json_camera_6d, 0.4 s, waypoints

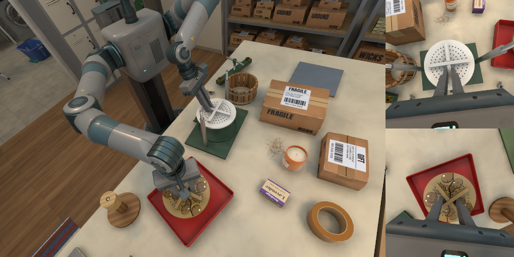R -26 217 663, 14 60 78, -95 31 -6, 40. L 70 -89 820, 46 67 58, -48 74 -48, 12. Base. Camera 731, -14 -60 -78
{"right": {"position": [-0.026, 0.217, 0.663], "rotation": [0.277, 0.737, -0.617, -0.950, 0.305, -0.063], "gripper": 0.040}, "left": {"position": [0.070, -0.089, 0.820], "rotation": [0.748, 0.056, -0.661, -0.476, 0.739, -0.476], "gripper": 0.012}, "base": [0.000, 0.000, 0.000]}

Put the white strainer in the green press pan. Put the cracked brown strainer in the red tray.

{"right": {"position": [-0.026, 0.216, 0.662], "rotation": [0.277, 0.737, -0.617, -0.950, 0.305, -0.063], "gripper": 0.000}, "left": {"position": [0.079, -0.051, 0.871], "rotation": [0.747, 0.055, -0.663, -0.477, 0.738, -0.477], "gripper": 0.000}, "base": [0.000, 0.000, 0.000]}
